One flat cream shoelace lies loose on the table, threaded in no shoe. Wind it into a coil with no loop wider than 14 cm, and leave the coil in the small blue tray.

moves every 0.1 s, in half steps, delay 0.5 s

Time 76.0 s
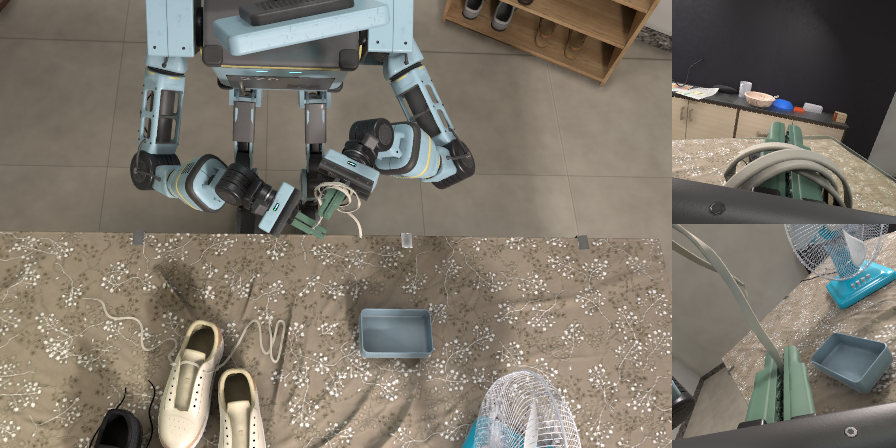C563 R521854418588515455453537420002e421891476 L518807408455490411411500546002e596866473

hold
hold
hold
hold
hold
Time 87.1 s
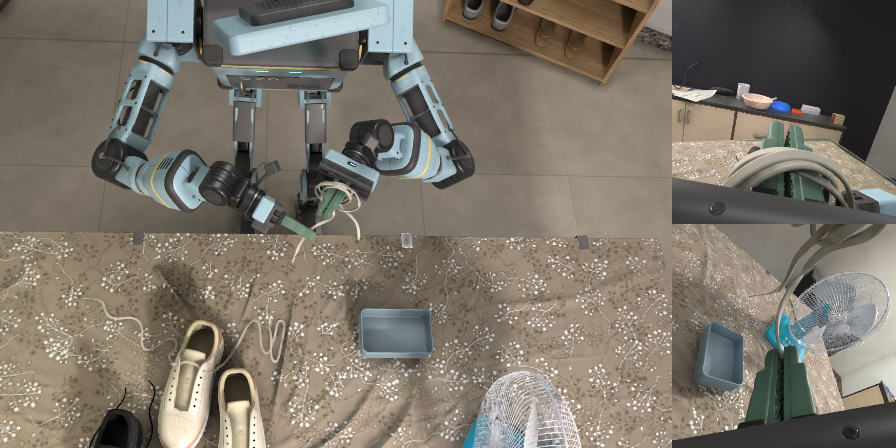C563 R514840410588524459503411454002e406863464 L518806408454488412411500546003e596867473

R510480488426484526500 L500500500500502500503
R512478490426484526500
R512474490426486526500e505466493 L500498500500500500505
R510464492435488525500e505464493
R507458493446490521500e510466492 L498500500500502502504
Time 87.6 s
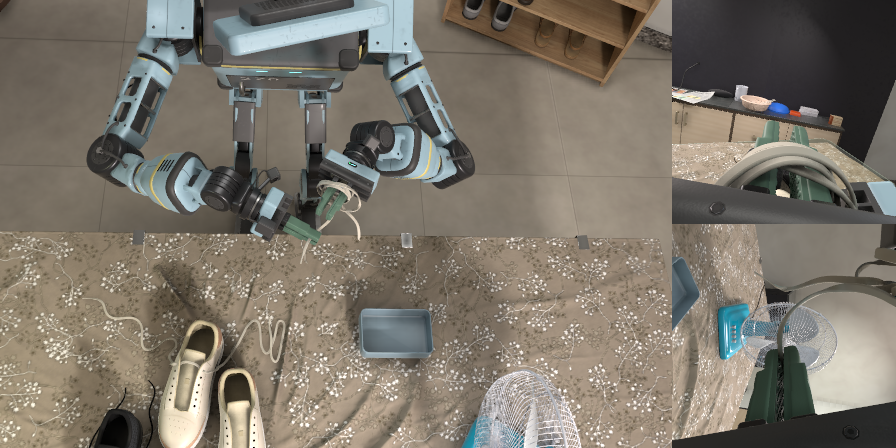C563 R517836406590519461531410529002e406855461 L518806408453487413412500547011e596868473

R507460495461494515500 L500502500
R505462495474496510500 L500500500500500500500
R502470498485498505500
R502478498489498504500
R502486500
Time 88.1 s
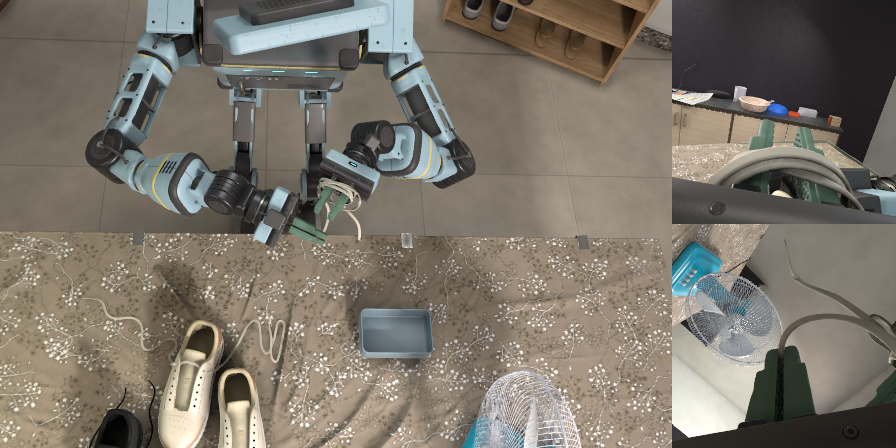C563 R520828404591514462541454579002e407847459 L518806408453487413412500548022e597868473

hold
hold
hold
hold
R497500508
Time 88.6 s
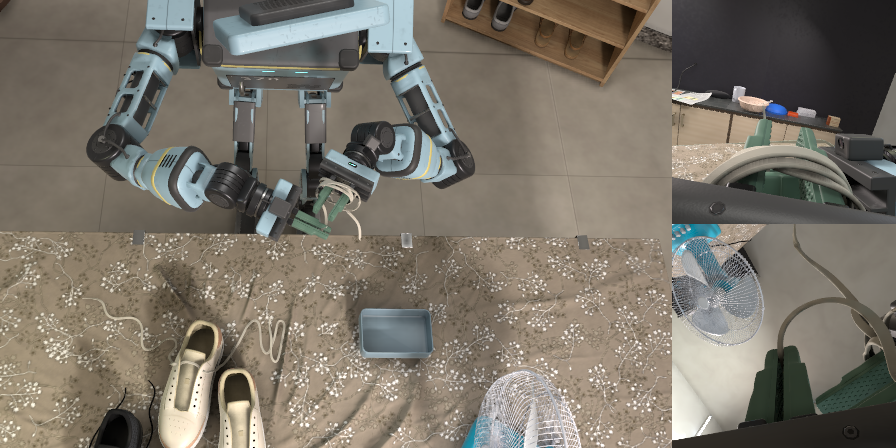C563 R521820403591514462541474588002e409842458 L518806408452486413412500548022e597868473

R491498517
R492498525
R495498528
R501498529
R508498526
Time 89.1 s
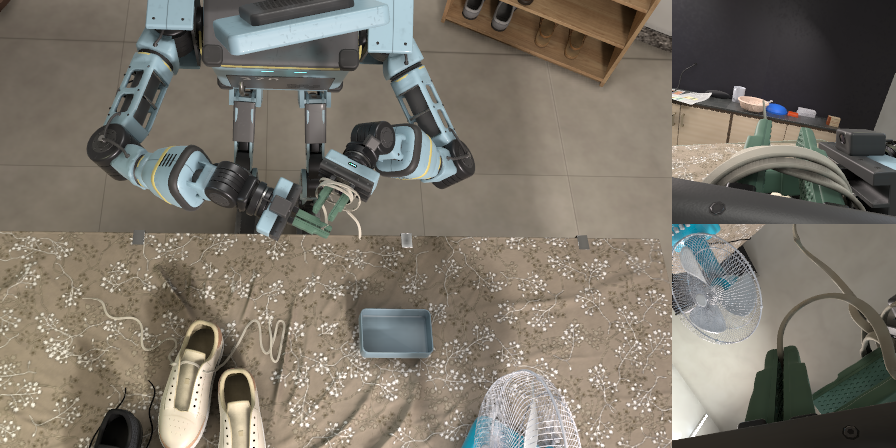C563 R521820403591514462541474588002e409842459 L518806408452486413412500548022e597868473

R510498522
R511498520
hold
hold
R500500500
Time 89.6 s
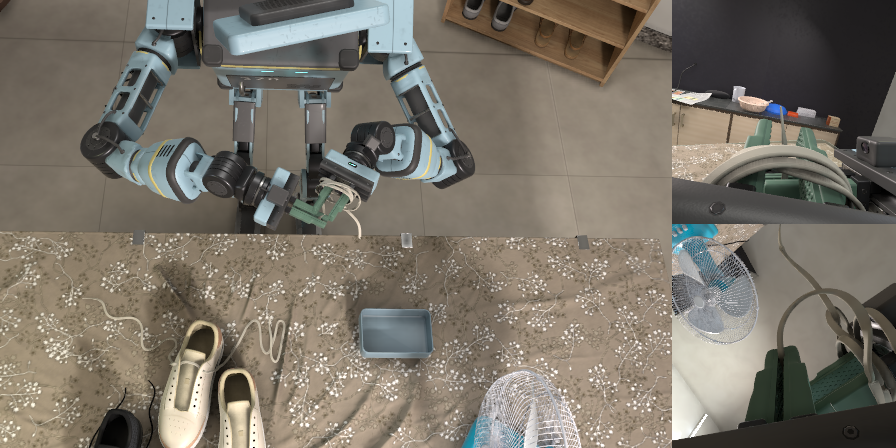C563 R520819409591514462541474588002e405842460 L518806408452486413412500548022e597868473

L500500500500500500490
L500500500500500500490
L500500500500500500493
L500500500500500500494
hold
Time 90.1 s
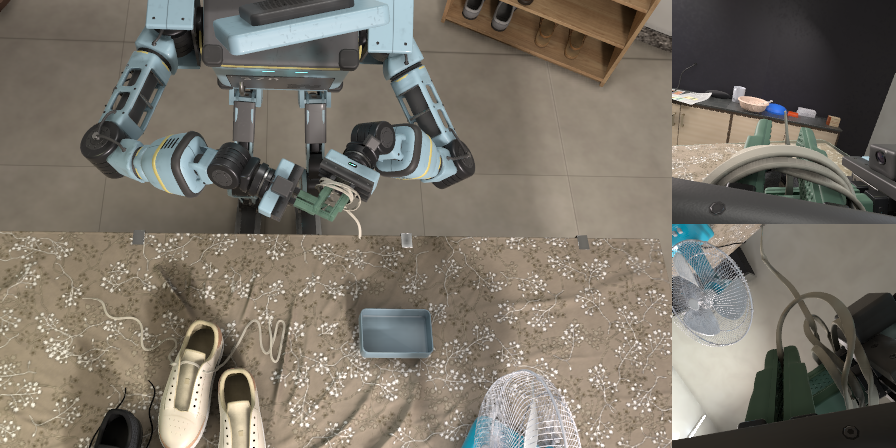C563 R522819413591514462541474588002e406842459 L518806408452486413412500548022e597868473

hold
hold
hold
hold
hold
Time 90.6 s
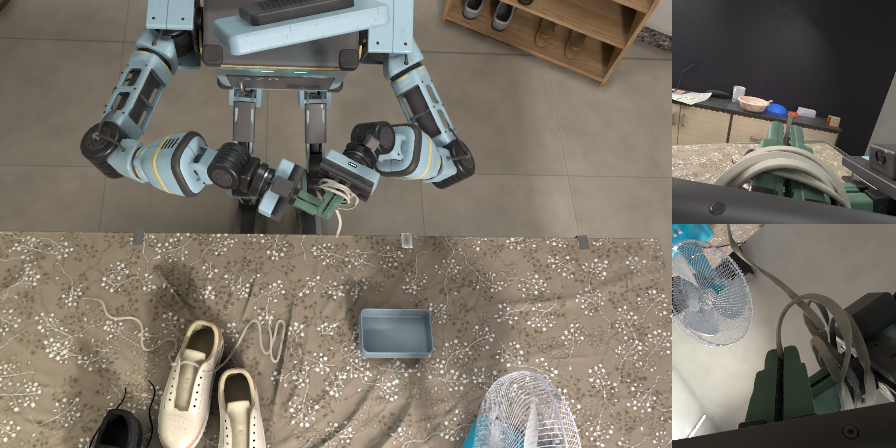C563 R522819413591514462541474588002e406842459 L518806408452486413412500548004e597868473

hold
hold
hold
hold
hold
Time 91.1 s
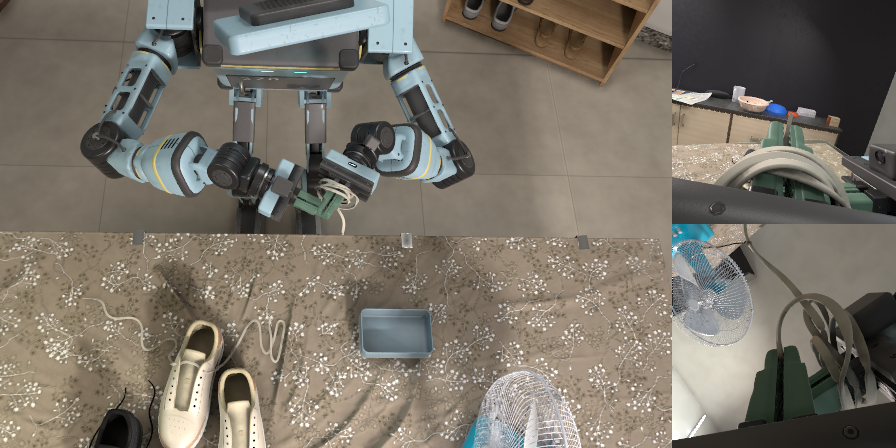C563 R522819413591514462541474588002e406842459 L518806408452486413412500548004e597868473

hold
hold
hold
hold
hold
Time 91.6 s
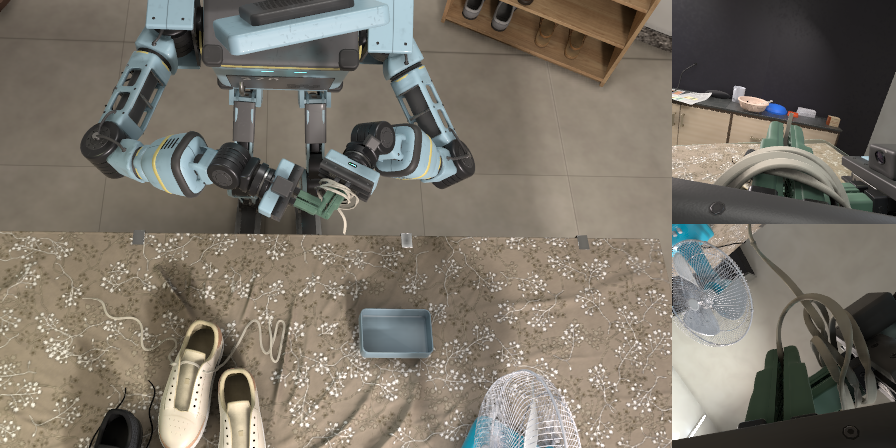C563 R522819413591514462541474588002e406842459 L518806408452486413412500548004e597868473

hold
hold
hold
hold
hold
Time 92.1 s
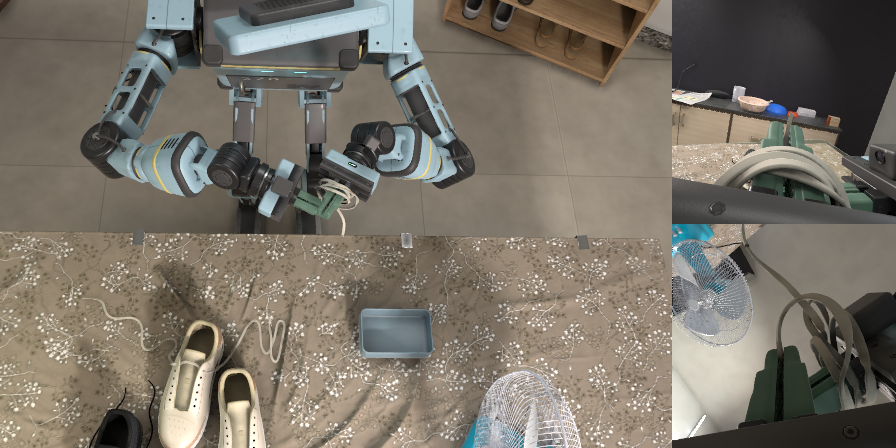C563 R522819413591514462541474588002e406842459 L518806408452486413412500548004e597868473

hold
hold
hold
hold
hold
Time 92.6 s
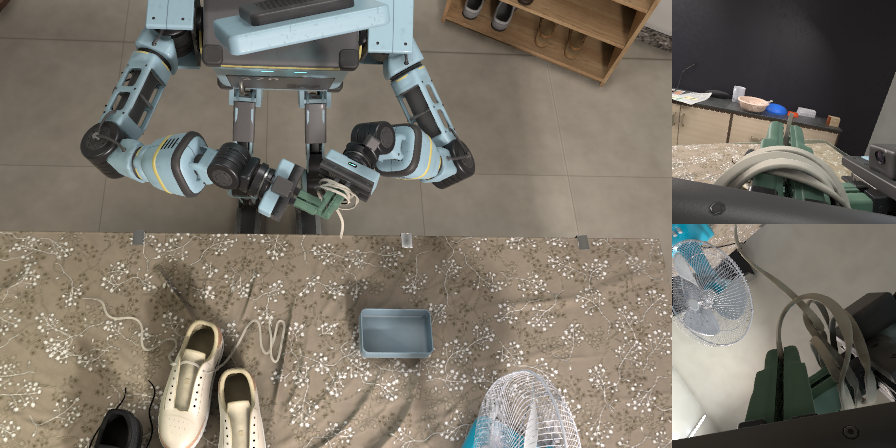C563 R522819413591514462541474588002e406842459 L518806408452486413412500548004e597868473

hold
hold
hold
hold
hold
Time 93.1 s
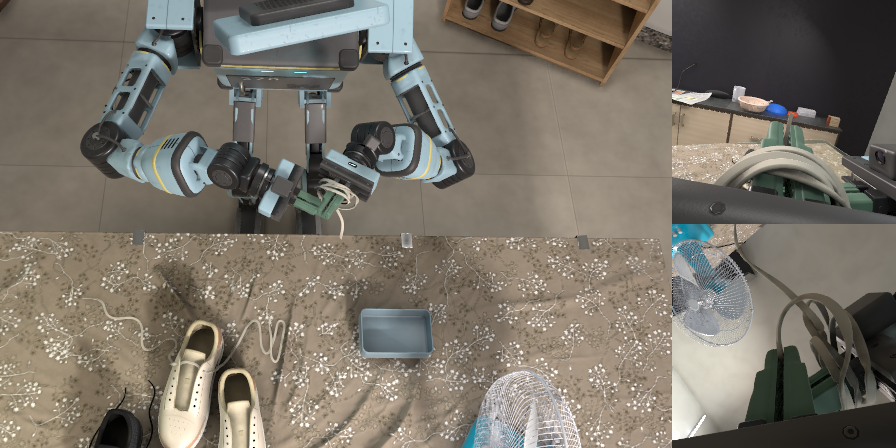C563 R522819413591514462541474588002e406842459 L518806408452486413412500548004e597868473

hold
hold
hold
hold
hold
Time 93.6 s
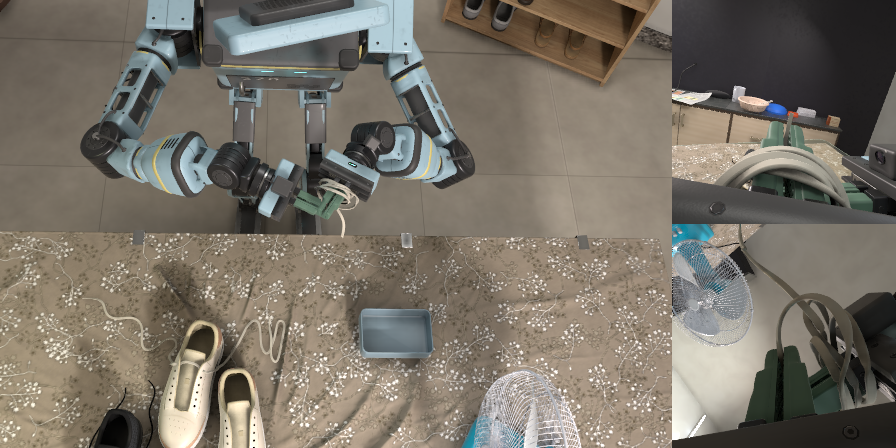C563 R522819413591514462541474588002e406842459 L518806408452486413412500548004e597868473

hold
hold
hold
hold
hold
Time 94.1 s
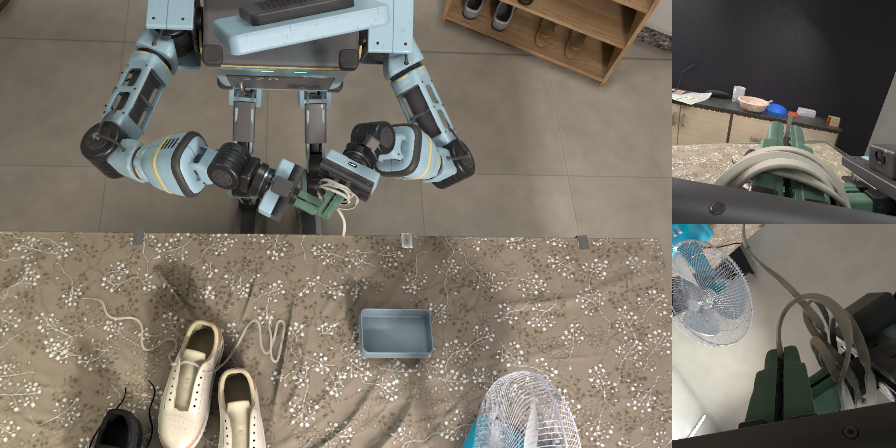C563 R522819413591514462541474588002e406842459 L518806408452486413412500548004e597868473

hold
hold
hold
hold
hold
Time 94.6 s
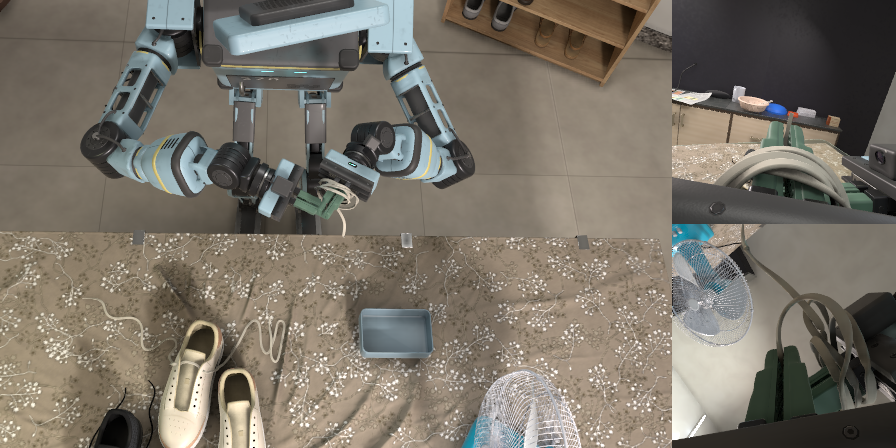C563 R522819413591514462541474588002e406842459 L518806408452486413412500548004e597868473

hold
hold
hold
hold
hold
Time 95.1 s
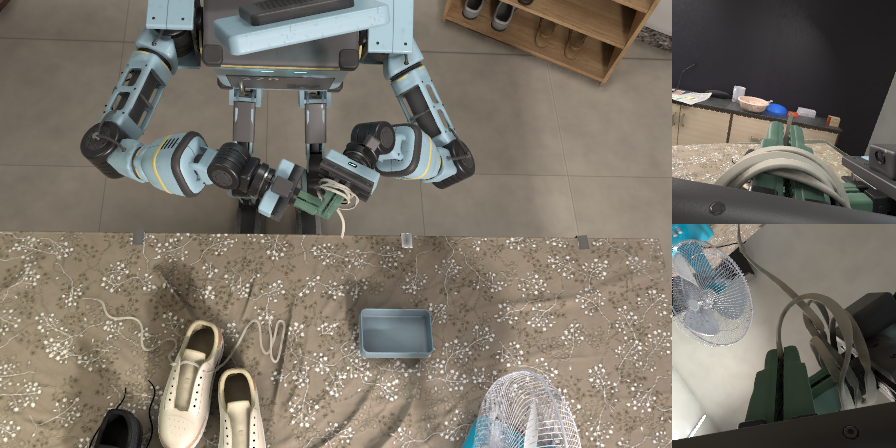C563 R522819413591514462541474588002e406842459 L518806408452486413412500548004e597868473

hold
hold
R500500500500500500512
hold
hold
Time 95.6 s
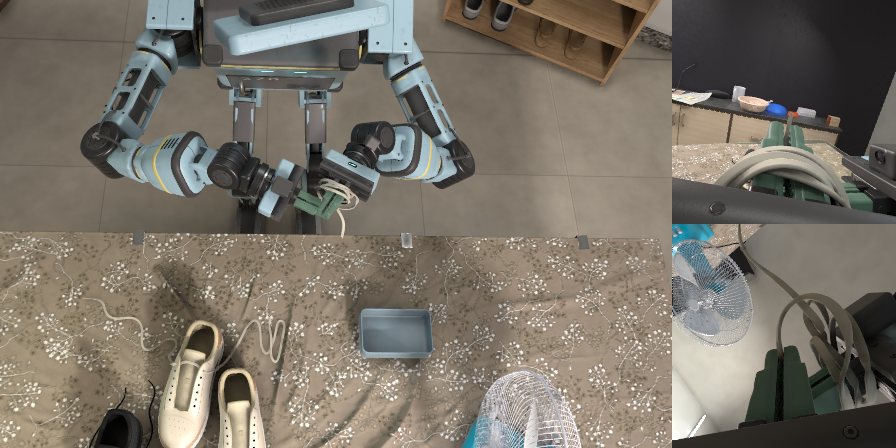C563 R522819413591514462541474588002e406842459 L518806408452486413412500548004e597868473

hold
hold
hold
hold
R498500502
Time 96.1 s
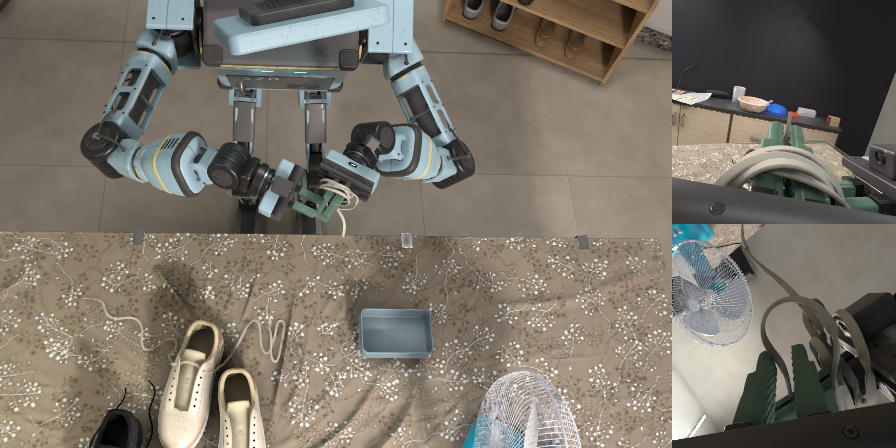C563 R522819413591514462541474588014e406842459 L518806408452486413412500548004e597868473

R487498506
R472496511
R458494517504502499500
R451494522513502494500
R447498523528504489500
R446504521546508484500 L502502498
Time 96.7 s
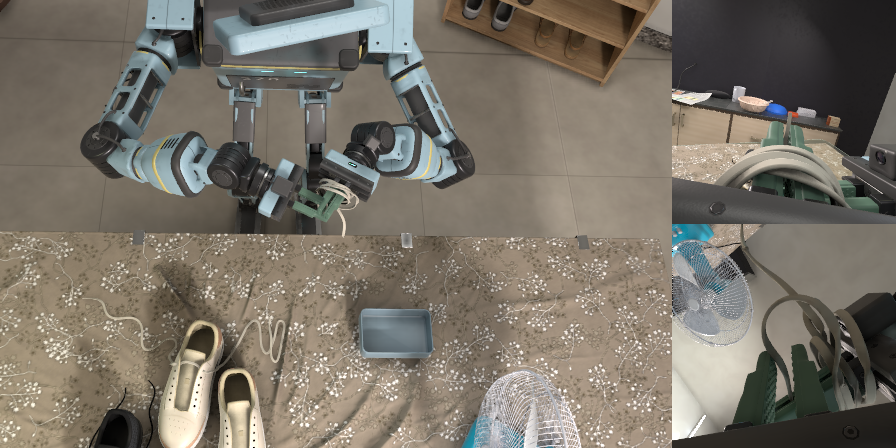C563 R521819413591514462541474588014e405842460 L518806408452486413412500548004e597868473

R459516515561512478500 L507508493
R474528508571516476500 L513518486502500498500
R486536501576518475500e490522508 L518526479505498497500
R490536498574518472500e495522507 L523530474507498497500
R492538499574520472500 L528536468507498497500
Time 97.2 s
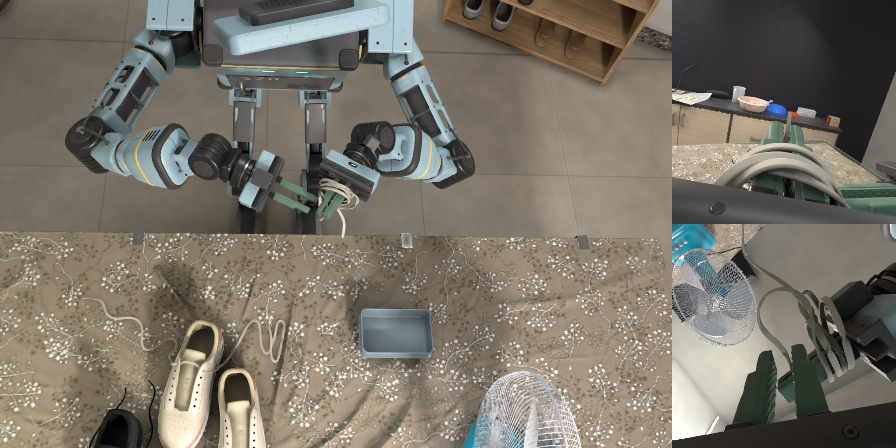C563 R511818418591514461541463583014e396843464 L518806408452486413412500548004e597868473

R494540497574522472500 L531542465509498495500
R494540497574522472500 L536548460509498494500
R494540499572522472500 L538552456509498494500
R494538499572524472500 L541556452511496494500
R496538497572526472500 L543558453511496496500e524496516
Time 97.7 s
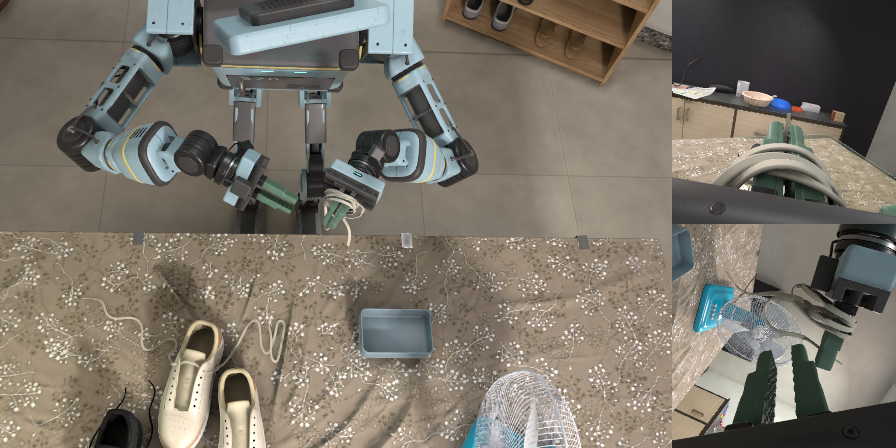C563 R503826420589519459534411531014e391851467 L522812403453490412412500547004e601869477

R494538497572526470500 L545558451511496494500
R494540497570526470500 L545560451513498494500
R494540497568528471500 L541560452513498494500
R494538499568530471500 L538564456514496492500
R494536499564528471500 L535560462511496494500
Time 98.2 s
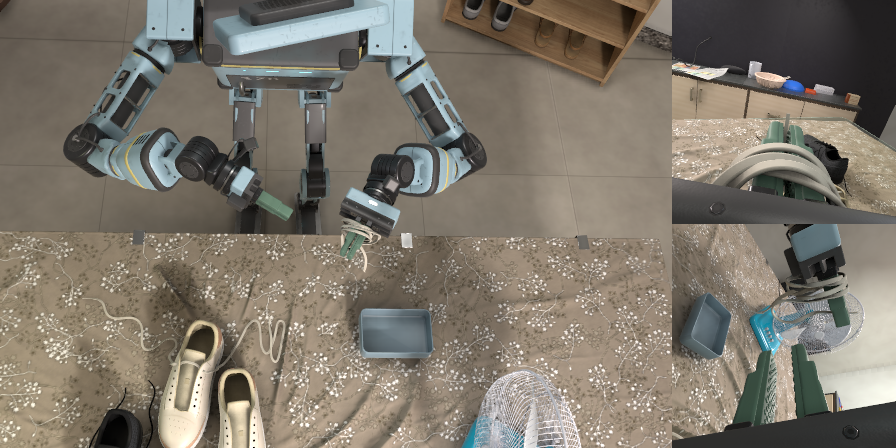C563 R502836419586526456512406468014e392859469 L531824392455500411411500545004e605870480

R496534497560526472500 L530556467509498495500
R496530497551524477500 L525554472509498495500
R496524497542522481500 L522548478509498497500
R496520499535518484500 L517544483507498497500e504498503
R498516500527514486500 L512536488505498497500
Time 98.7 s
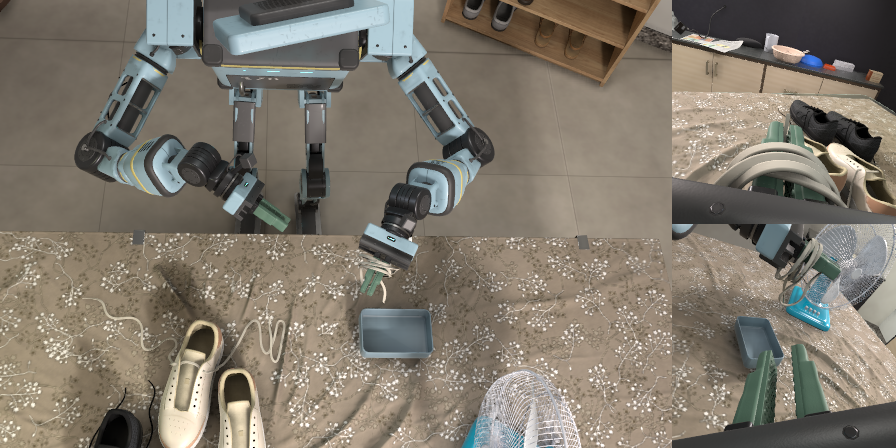C563 R500847419582533453472452417014e396871471 L543842379458514410409500543004e609868483

R498508500516508493500 L510528492505500497500
L507522493504500499500
L505510495
hold
hold
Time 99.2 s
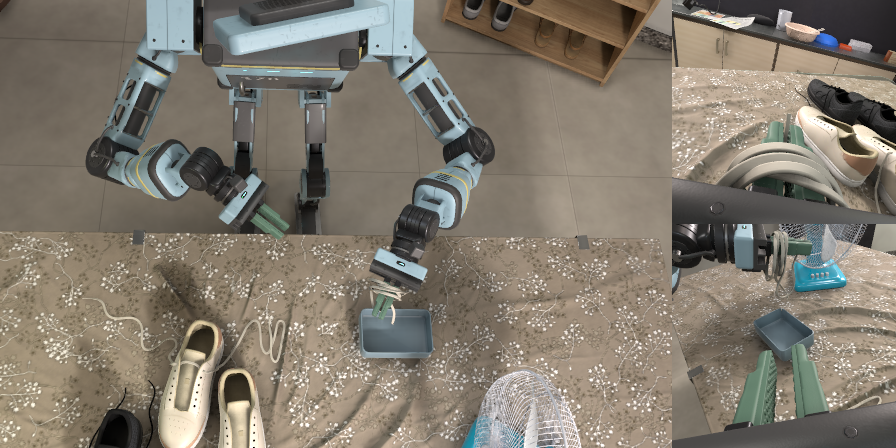C563 R499854418580537452450495413014e399878474 L549855372460521411409500541004e610868484

hold
hold
hold
hold
hold
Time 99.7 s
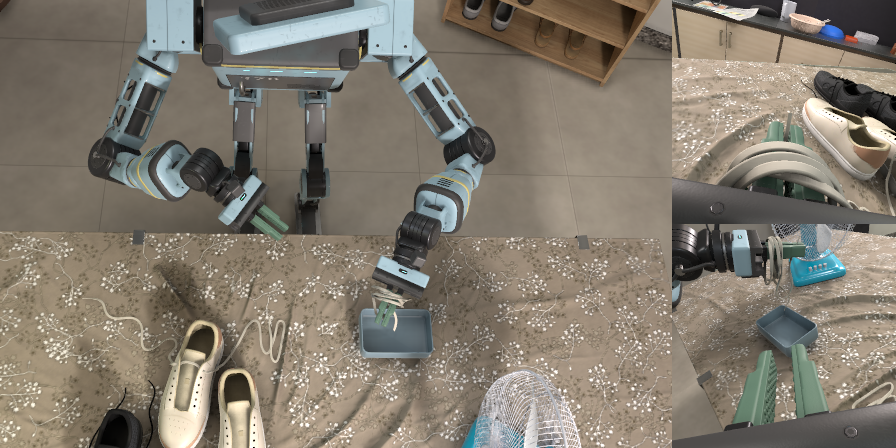C563 R499855418579537452448500415014e399878474 L551859371460523411409500541004e610869484

hold
hold
hold
hold
hold
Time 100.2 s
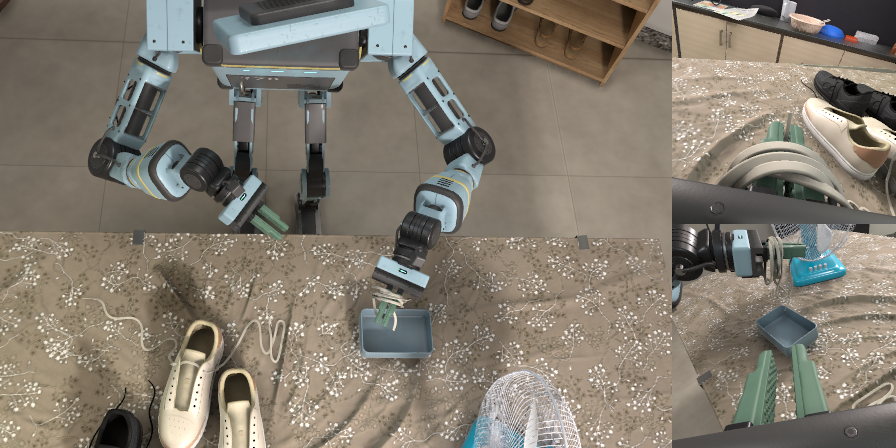C563 R499855418579537452448500415014e399878474 L551859371460523411409500541004e610869484

hold
hold
hold
hold
hold
